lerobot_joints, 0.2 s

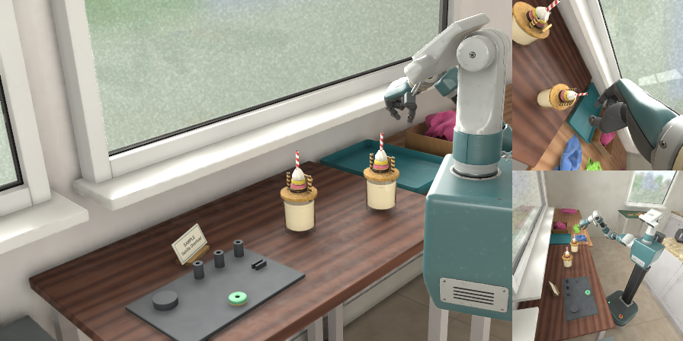R joints 144 115 -96 115 54 -98 -11, 294 -612 303, -6 -48 -88, 96 -26 7, 9, tips 15 30 125, 15 64 126, 6 43 74, -10 40 66, -22 39 59. Torso joints 660. Base. Camera -37 1010 816, 40 -84 -37, -91 -41 -6
{"j1.pos": 144.4, "j2.pos": 115.0, "j3.pos": -96.5, "j4.pos": 115.3, "j5.pos": 54.3, "j6.pos": -98.2, "j7.pos": -10.7, "grip.pos": 9, "thumb_x.pos": 14.6, "thumb_y.pos": 29.5, "thumb_z.pos": 124.7, "index_x.pos": 15.2, "index_y.pos": 63.7, "index_z.pos": 125.6, "middle_x.pos": 6.2, "middle_y.pos": 43.4, "middle_z.pos": 74.4, "ring_x.pos": -9.6, "ring_y.pos": 40.4, "ring_z.pos": 66.1, "little_x.pos": -21.5, "little_y.pos": 39.4, "little_z.pos": 59.1, "t1.pos": 659.7, "forward.pos": 0.0, "left.pos": 0.0, "turn_left.pos": 0.0}

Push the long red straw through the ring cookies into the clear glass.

{"j1.pos": 144.4, "j2.pos": 116.7, "j3.pos": -94.6, "j4.pos": 118.1, "j5.pos": 55.1, "j6.pos": -100.8, "j7.pos": -10.7, "grip.pos": 9, "thumb_x.pos": 14.7, "thumb_y.pos": 29.3, "thumb_z.pos": 124.7, "index_x.pos": 15.0, "index_y.pos": 64.0, "index_z.pos": 125.6, "middle_x.pos": 6.2, "middle_y.pos": 43.3, "middle_z.pos": 74.4, "ring_x.pos": -9.7, "ring_y.pos": 40.5, "ring_z.pos": 65.7, "little_x.pos": -20.8, "little_y.pos": 39.3, "little_z.pos": 58.6, "t1.pos": 659.8, "forward.pos": 0.0, "left.pos": 0.0, "turn_left.pos": 0.0}
